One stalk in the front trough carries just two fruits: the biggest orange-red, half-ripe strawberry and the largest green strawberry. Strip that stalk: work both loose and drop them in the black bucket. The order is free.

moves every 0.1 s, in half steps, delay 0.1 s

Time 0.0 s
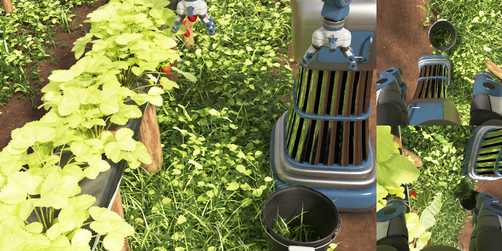C537 R490699654500600500599500485114t500428616i515570617m485570617e523577673 L592690566500600500401500515115t500572616i515429617m485429617e632582604

hold
R500498500
Re504502500 L500506500e500506500
Re508504502 L500512500e500512500
Re512506502 L500518500e500518500
Re516508504 L500522500e502522501
Re519510504 L502526501e502528501
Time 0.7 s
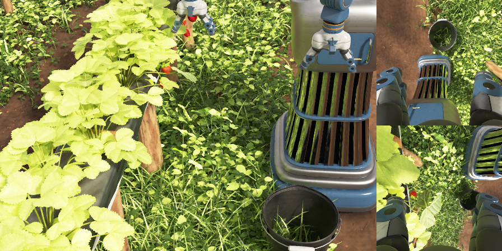C537 R490699654500600500599500485114t500428616i515570617m485570617e525578673 L591693565500600500401500515115t500572616i515429617m485429617e631584604

Re521512503 L500530500e502532501
Re524514502 L500534500e500536500
Re526516503 L500538500e500538500
Re527516502 L500538500e500538500
Re527518502 L499540502e500540500
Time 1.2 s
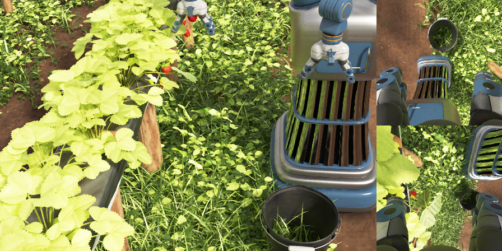C537 R490699654500600500599500485114t500428616i515570617m485570617e531582674 L592702565500600500401500515115t500572616i515429617m485429617e632594604

Re528520500 L499540502e500540500
Re529520498 L502540501e500540500
Re527520497 L502536501e502538501
Re524520498 L500534500e502536501
Re522518499 L500530500e500532500
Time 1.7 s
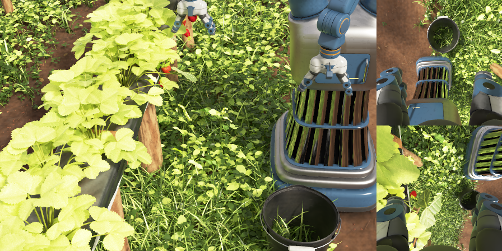C537 R490699654500600500599500485114t500428616i515570617m485570617e538587673 L592714566500600500401500515115t500572616i515429617m485429617e632605604

Re517516498 L500526500e500528500
Re513514498 L500522500e500522500
R499502502e510512499 L500518500e500518500
Re507508500 L500512500e500512500
hold
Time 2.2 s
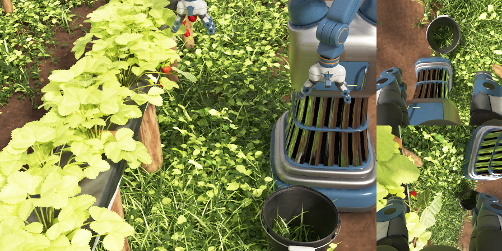C537 R490699654500600500599500485114t500428616i515570617m485570617e543592673 L592721565500600500401500515115t500572616i515429617m485429617e632613604

hold
hold
hold
R524514498499506502500t500502500i500496500m500496500
R550530497497512501500t500509500i500491500m500491500
R564548497492520502500t500512500i500489500m500489500
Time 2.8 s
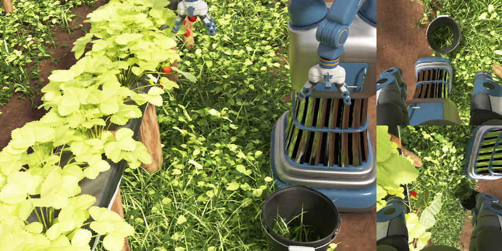C537 R493701653500600500598500482114t500430616i515568618m485568618e545591673 L591721565500600500401500515115t500572616i515429617m485429617e632613604

R563562499485526505500t500511499i500489499m500489499
R548568505479532509500t500510499i500490499m500490499
R531566511475534511500t500511500i500489500m500489500
R514552515480528511500t500512500i500488500m500488500
R503540515485522510500t500512500i500488500m500488500
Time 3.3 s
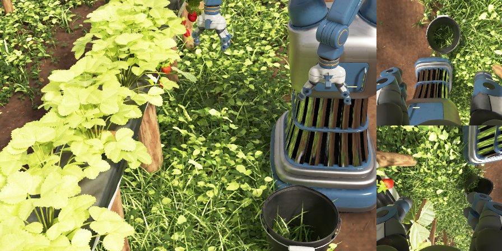C537 R506718654490598484590501456083t500446616i515552617m485552617e539594677 L592721565500600500401500515115t500572616i515429617m485429617e632613604

R501534514486518508500t500511500i500488500m500488500
R499534513486518508500t500512500i500489500m500489500
R497538514484522512500t500504500i500497500m500497500e472548581
R497540514483524513500i500499500m500499500e471554571
R498544512479526516500t500503500i500496500m500496500e467564569
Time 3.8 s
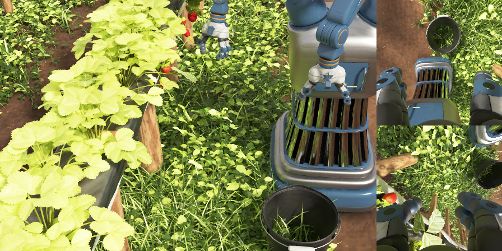C537 R506729658477594473579502439057t500460616i515539618m485539618e531607697 L592721565500600500401500515115t500572616i515429617m485429617e632613604

R494550515477530519500t500510498i500493499m500493499e465582572
R489550515476532521500t500502500i500498500m500498500e469594574
R484546516477532524500t500505499i500496499m500496499e476598567
R478538515475530527500t500498500i500500501m500500501e482598556
R470530513475528527500t500499500i500500501m500500501e488596549
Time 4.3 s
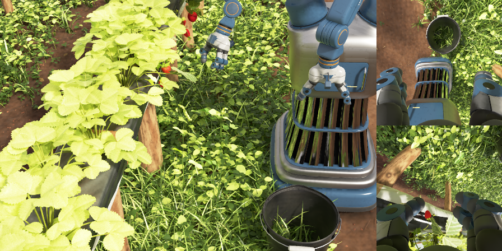C537 R504741662453581465560500420048t500464616i515535617m485535617e525626713 L592721565500600500401500515115t500572616i515429617m485429617e632613604

R464524511475528527500i500501500m500501500e494594543
R461520512476528530500e492590530
R457518510476526530500e487586511
R457518507477524533500e480582498 L500500500
R457516507478524534500e478584485
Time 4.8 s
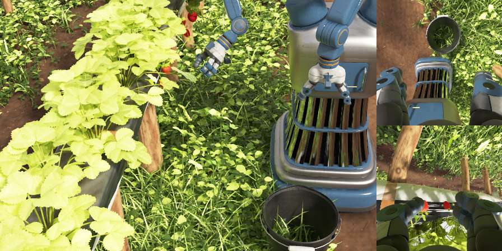C537 R494748665425556464538492408049t500463616i515536617m485536617e522651723 L592721565500600500401500515115t500572616i515429617m485429617e632613604

R456516509478524534500e479580476 Le500500500
R458516508479522532500e481576473
R464514507481520529500e485568473
R469510505484516523500e493556480
R475508504489512519500e499546486
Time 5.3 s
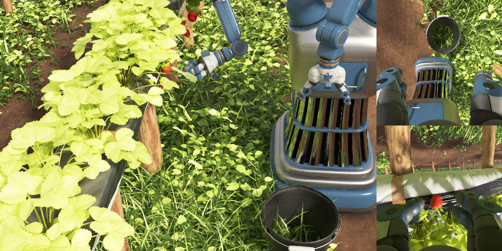C537 R482753667406523474522482404049t500463616i515536617m485536617e516673716 L591721565500600500401500515115t500572616i515429617m485429617e632613604

R484506504493510512500
R493504500497506505500
hold
R499498502
hold
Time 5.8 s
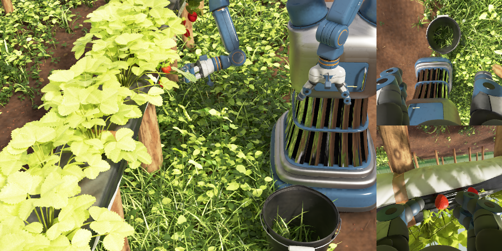C537 R478754667403512480517478404049t500463616i515536617m485536617e516680715 L592721565500600500401500515115t500572616i515429617m485429617e632613604

hold
R494496499497500514500
R486494497495498529500
R480494495492498539500
R475490495489500547500
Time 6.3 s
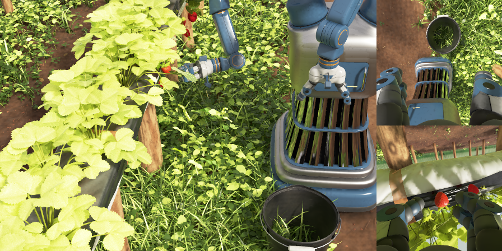C537 R477753667402501479520478404049t500463616i515536617m485536617e517685713 L592721565500600500401500515115t500572616i515429617m485429617e632613604

R469488494490500545500
R463486493493500537500e507546476
R459484491495500520500
R461484492499500506500
R467486493
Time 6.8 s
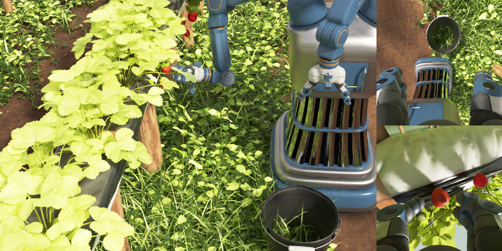C537 R467750665408466480528479406049t500463616i515536617m485536617e518698707 L592721565500600500401500515115t500572616i515429617m485429617e632613604

R477492496
R488494498
hold
R500500500
hold
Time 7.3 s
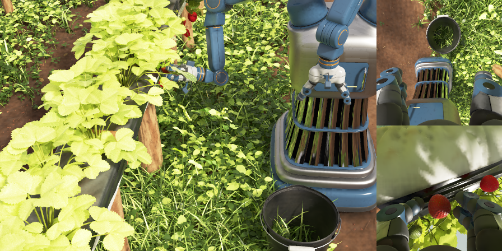C537 R462748664408466480528479406049t500463616i515536617m485536617e516696706 L592721565500600500401500515115t500572616i515429617m485429617e632613604

Rt500502500i500497500m500497500
Rt500504500i500495500m500495500
Rt500504500
Rt500504500i500495500m500495500
Rt500504500i500495500m500495500
Rt500504500i500495500m500495500
Rt500504500i500495500m500495500
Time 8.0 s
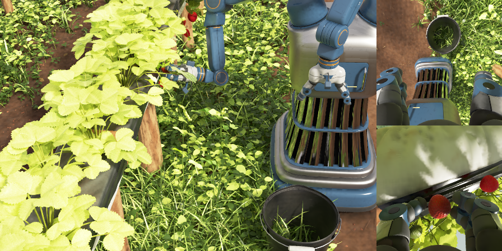C537 R462748664408466480528479406039t500468616i515530617m485530617e517696706 L592721565500600500401500515115t500572616i515429617m485429617e632613604

Rt500504500i500495500m500495500
Rt500504500i500495500m501500500
Rt500499500i500495500m500501500
Ri500495500
Ri500495500
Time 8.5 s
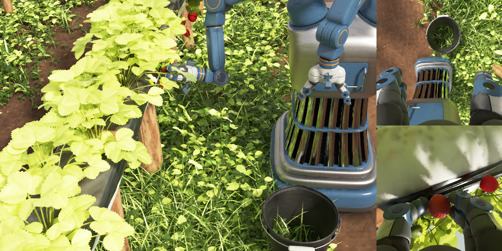C537 R462748664408466480528479406032t500471616i515523617m485528618e517696706 L592721565500600500401500515115t500572616i515429617m485429617e632613604

Ri500495500
Ri500498500m500499500
Rt500503499i500498499m500497499
hold
Rm500497499
Rt500503499i500498499
Rt500504499m500497499
Ri500497499
Rm500497499
Rt500505499i500496498m500496499
Rt500509496i500493496m500492497
Rt500511495i500491495m500490496
hold
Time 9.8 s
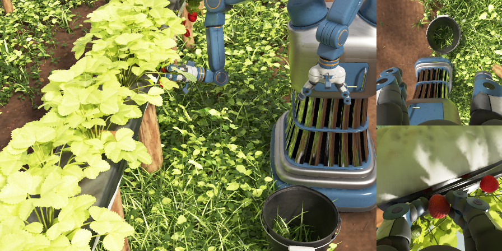C537 R462748664408466480528479406027t500473615i516519617m485526617e517696706 L592721565500600500401500515115t500572616i515429617m485429617e632613604

Rt500511496i500491496
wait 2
Rt500511495m500491496
Ri499491495m500490496
hold
R503502499
R504502498t500513494i500489495m501489496
R504502498i500490495m501490496
R505502496t500511495m501491497
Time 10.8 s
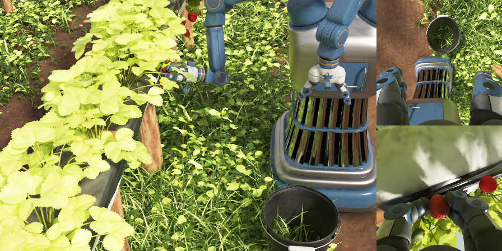C537 R462748664408466480528479406024t500474615i515518617m485524617e517696705 L592721565500600500401500515115t500572616i515429617m485429617e632613604

R505504496m500491496
R505504496
R506504497
R514506496
R523510497
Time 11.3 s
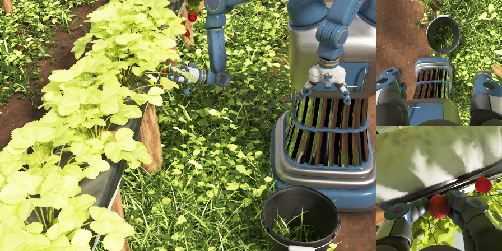C537 R464750662408466480528479406024t500474615i515518617m485524616e517698705 L592721565500600500401500515115t500572616i515429617m485429617e632613604

R531514499
R533518498
R533516498e513522505
R529514498e518522513
R516506500e513514510
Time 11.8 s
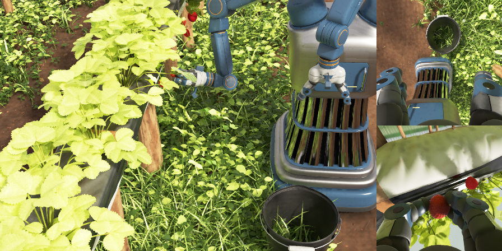C537 R473754662408466480528479406024t500474615i515518617m485524616e520703706 L592722565500600500401500515115t500572616i515429617m485429617e632613604

R504502500
hold
hold
R528502504500494493500
R556506507499486486500
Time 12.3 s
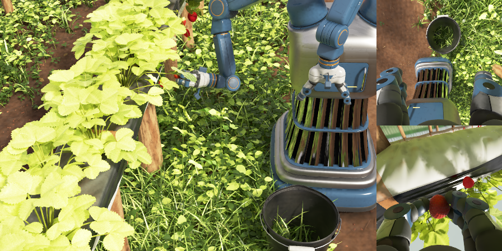C537 R474755662408466480528479406024t500474615i515518617m485524616e521703706 L592721565500600500401500515115t500572616i515429617m485429617e632613604

R578508505498480480500
R590510503500478477500t500513494i500489494m500490496e508480530
R594512496500476477500t500512494m500491496e509486524
R594514485499474474500t500514493i500488494m500490496e505492512
R589518466501476475500t500515492i500487493m500489495
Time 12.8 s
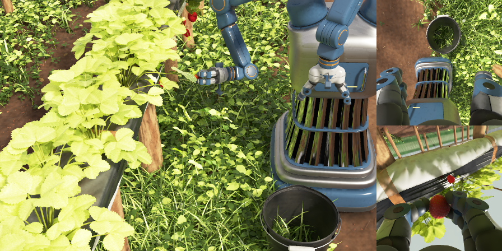C537 R495757663408484464540472413024t500474615i516518617m485523616e522699713 L592721565500600500401500515115t500572616i515429617m485429617e632613604

R581520447502476476500t500516491i500486492m500488494
R571522432504478477500
R563524423504480477500m500487494
R558524418505480480500t500512495i499488494m500490496
R557522417505480480500t500510496i499489495m500492497e493526459
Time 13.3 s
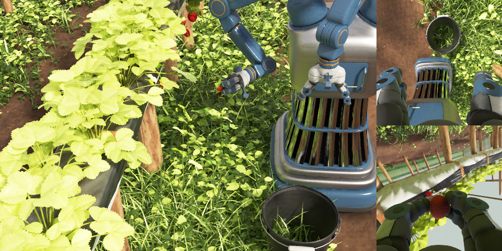C537 R517763647417506445550463422023t500475614i516518617m485523616e521702707 L592721565500600500401500515115t500572616i515429617m485429617e632613604

R555522416505482480500e496526459
R553522415506482481500e495524453
R555522416506482481500
R555522416508484482500
R555524416510484483500
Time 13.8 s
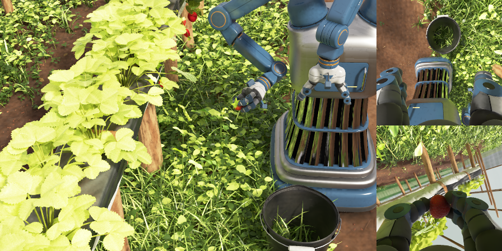C537 R534770622432525431555456429024t500474615i516518617m485524617e519711691 L592721565500600500401500515115t500572616i515429617m485429617e632613604

R554522418510484483500
R554522418510484483500e504522445
R555522416511484481500e507520444
R552524417513484482500t500512494i499488493m499491496e507518439
R552526417512484484500t500511495i499489494e509516436
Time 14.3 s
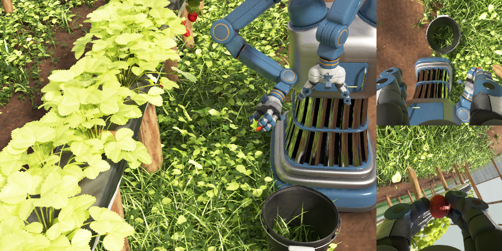C537 R548776601446541426558454433024t500474615i516518617m485524617e520716678 L592721565500600500401500515115t500572616i515429617m485429617e632613604

R553532420512484484500e513516434
R548540424513484485500e514514435
R543552428513484485500e513504420
R538564434515486486500i500489494m500492497e514492407
R532574440517486487500e519486403
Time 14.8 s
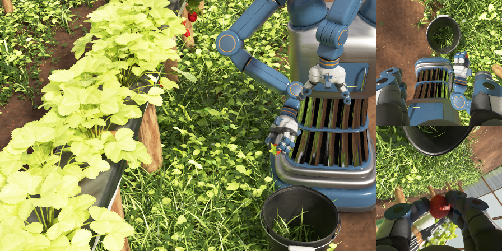C537 R563789577467558426561453436023t500474615i515518617m485523617e525720652 L592721565500600500401500515115t500572616i515429617m485429617e632613604

R528580447517486487500e526492414
R525582452516488488500e533496418
R524584454518488489500t500512494i499488493m500491496e544494415
R524584454518486489500t500511495i499489494e555500423
R524584454515488490500e566506434
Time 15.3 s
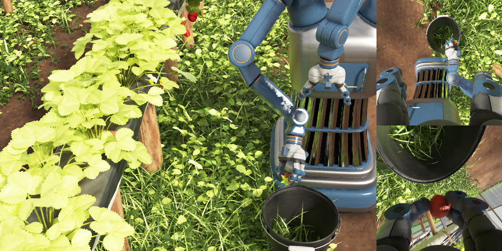C537 R570812562482572433564457437023t500475615i516518617m485524617e537719629 L592721565500600500401500515115t500572616i515429617m485429617e632613604

R521578459515490490500e570510441
R517568462514490492500
R511552472510492494500e566512466
R512544486509494496500e572492447
R506526485506496497500e570480441
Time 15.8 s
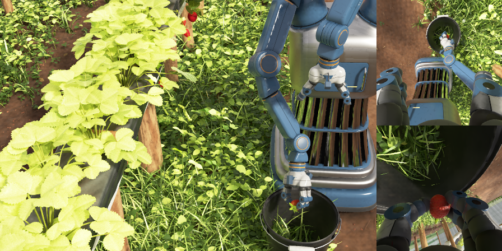C537 R575830552493580441567459437023t500474615i516518617m485523617e553722619 L592721565500600500401500515115t500572616i515429617m485429617e632613604

R499506486i499488493m499491496e539484467
R496498495500500500500i499489494e510492490
R499498502
Rm500492497
hold
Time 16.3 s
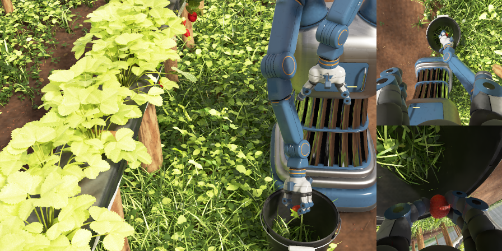C537 R576833550496582443567460438023t500474615i516518617m485523617e562719611 L592721565500600500401500515115t500572616i515429617m485429617e632613604

Rt500506498i500494497m500495498
Rt500501500i500499500m500499500
Rt500499500i500501500m500501500
Rt500499500i500501500m500502500
Rt500498499i500502499m500502499
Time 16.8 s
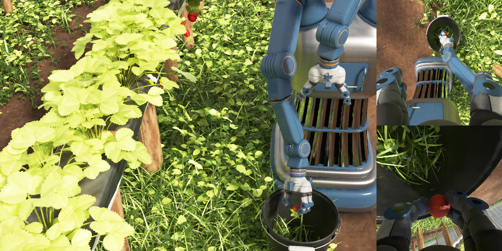C537 R576833550496582443567460438026t500473616i516519618m485524617e562719611 L592721565500600500401500515115t500572616i515429617m485429617e632613604

Rt500498499i500502499m500503499
Rt500491500i499512499m500509500
Rt500488501i499516500m500511501
Rt500492501i499513500m500508501
Rt500497500
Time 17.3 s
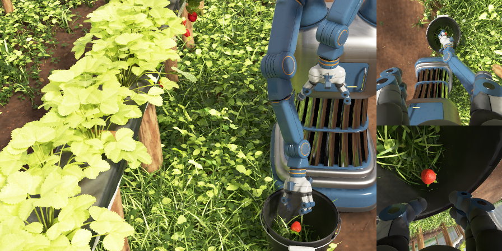C537 R576833550496582443567460438041t500466615i515527617m485531617e562719611 L592721565500600500401500515115t500572616i515429617m485429617e632613604

hold
Rt500501500
hold
hold
hold
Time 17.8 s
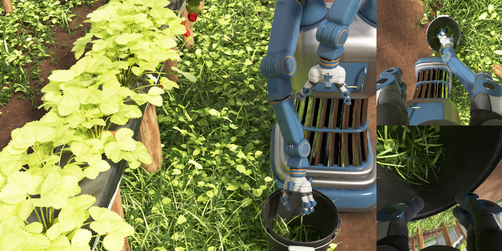C537 R576833550496582443567460438049t500463616i515535617m485535617e562719611 L592721565500600500401500515115t500572616i515429617m485429617e632613604

hold
hold
hold
R495476513498504503500t500502500i500498500m500498500
R489450528495508504500t500505500i500496500m500495500
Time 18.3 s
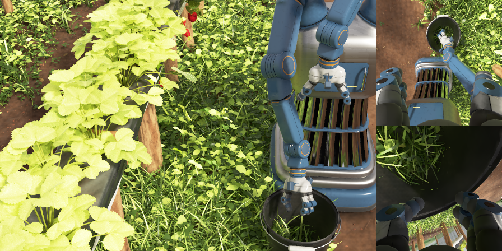C537 R576833550495582442567460438049t500463616i515535617m485535617e560717610 L592721565500600500401500515115t500572616i515429617m485429617e632613604

R481430537493510505500
R480420544493512508500t500505500i500496500m500495500e437440489
R478414547492514509500t500505500i500496500m500495500e441442494
R478412547492514509500t500504500i500496500m500495500e449444496
R476414546492514509500t500503500i500496500m500497500e457448498
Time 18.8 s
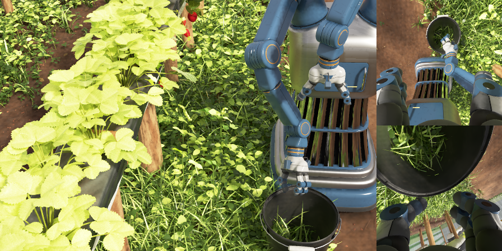C537 R571814561485578439563460434039t500469616i515531617m485530617e546703607 L592721565500600500401500515115t500572616i515429617m485429617e632613604

R475414548491516511500t500504499m500497499e462452501
R475416552493516512500t500501500i500499500m500499500e466456503
R473418556493516512500t500503499i500498499m500497499e468460507
R468426560493516512500t500499500i500499500m500500501e470470513
R462434566494518515500
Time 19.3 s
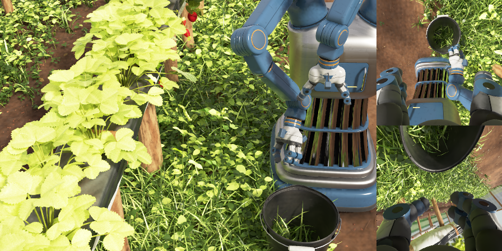C537 R563789577467570437556461427031t500473615i515527617m485526617e534688609 L592721565500600500401500515115t500572616i515429617m485429617e632613604

R457446572496518516500t500499501
R454456577496518516500
R449464581496518516500m500500499e474508529
R450470584497518514500e470512536
R447474585498520515500e472514537
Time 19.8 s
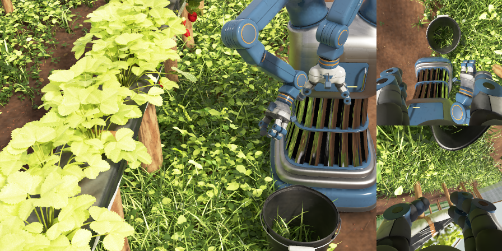C537 R552776595449563441550465421032t500472616i515527617m485527618e528687613 L592721565500600500401500515115t500572616i515429617m485429617e632613604

R447474585500520516500e475514536
R450474584500518516500e474514538
R449474581500518516500
R456478574502516513500e504500498
R462482566503514511500e551492435
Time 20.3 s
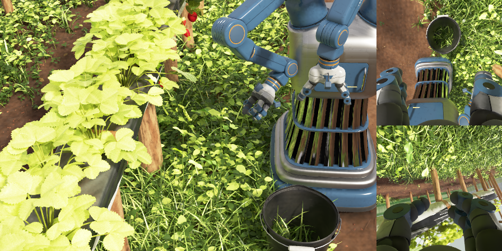C537 R537769621430553452538472412032t500472616i515527617m485526617e521689622 L591721565500600500401500515115t500572616i515429617m485429617e632613604

R461480563502516513500e570496418
R455474571503518515500e558506443
R450474580504520516500e535512472
R448474583505522515500e523516488
R448474583505522515500e521518491
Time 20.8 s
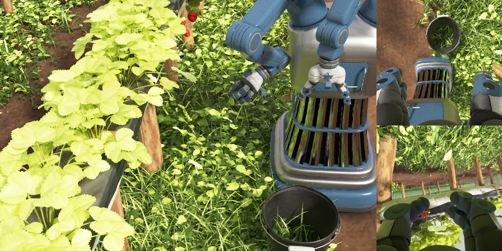C537 R526763638419546464529478407032t500472616i515527617m485526617e533690610 L592721565500600500401500515115t500572616i515429617m485429617e632613604

R446474582507522516500e524520491
R444474578508522514500e525516489
R438472573510524515500e525510484
R431468564512526516500e517498487
R425466554512526516500e491476495
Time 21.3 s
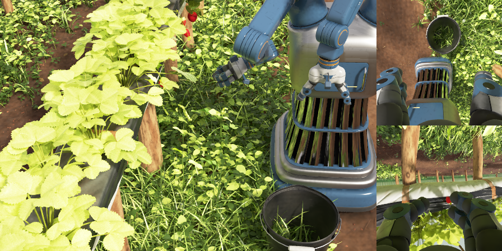C537 R510755660408536484512487402032t500472616i515527617m485526617e539694607 L592721565500600500401500515115t500572616i515429617m485429617e632613604

R422466543510526515500
R427470532511524513500
R437474522510522510500
R448478514509518508500
R463484509506512506500
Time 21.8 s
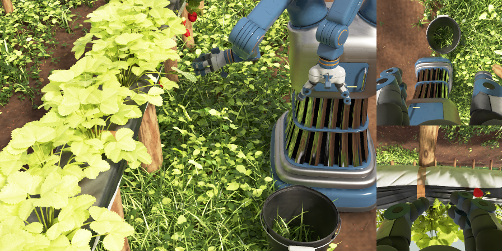C537 R488746671403522510489498401032t500472616i515527617m485526617e533683607 L592721565500600500401500515115t500572616i515429617m485429617e632613604

R484492504
R497498501
hold
hold
R493498500502500513500
R485498503504500525500
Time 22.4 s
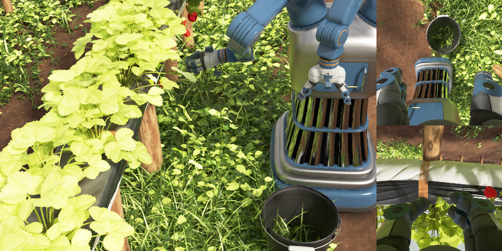C537 R485744672403521514486500401032t500472616i515527617m485526617e532681607 L592721565500600500401500515115t500572616i515429617m485429617e632613604

R479498504505500535500
R475496504508500542500
R472496505507500543500
R469494505505500540500
R467492506504500525500
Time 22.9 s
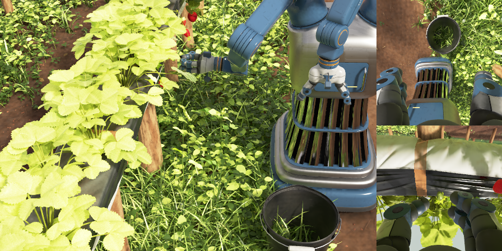C537 R479744673402486514486500401032t500472616i515527617m485526617e533695612 L592721565500600500401500515115t500572616i515429617m485429617e632613604

R467490506503500511500
R472492505
R478494501
R487496502
hold
